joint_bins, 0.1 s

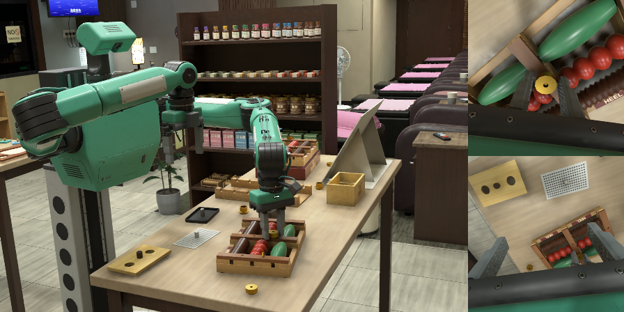R joints 109 35 -86 111 -70 98 -102, 489 -110 271, 0 0 -100, 0 100 0, 110. L joints 91 5 -98 60 94 -83 -153, 703 -27 61, 0 0 -100, -47 -88 0, 34. Torso joints 572. Base. Camera 1423 -1167 608, -57 78 -24, 81 58 -5

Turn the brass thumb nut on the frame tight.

129 128 128 128 129 128 128 255 129 128 127 128 130 128 169 96 127 128 128 128
